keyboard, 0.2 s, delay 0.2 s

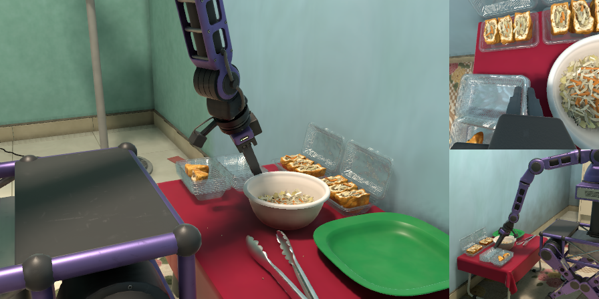R 65 372 912, 33 87 37, 31 27 -91, 9. Camera 434, 0 33 94, 100 1 0

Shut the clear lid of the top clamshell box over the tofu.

> a6 r7 s1 i8 q2 l5 x3
